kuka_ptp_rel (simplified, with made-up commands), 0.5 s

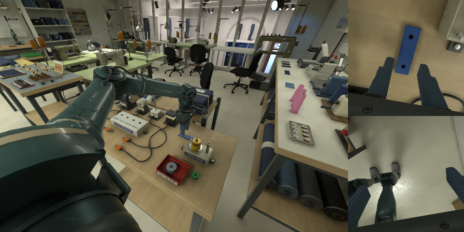R joints -26 120 24 118 -68 74 -142, 378 -332 181, 0 0 -100, 0 -100 0, 110. L joints 97 52 -116 77 -81 72 123, 522 370 44, -2 1 -100, -98 -18 1, 35. Torso joints 435. Base. Head 42 35. Camera 95 59 500, 61 55 -57, 67 -74 0

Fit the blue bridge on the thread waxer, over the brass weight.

L: PTP_REL {A1 -1.21, A2 -1.03, A3 -0.02, A4 -0.36, A5 -0.26, A6 -1.12, A7 0.77}
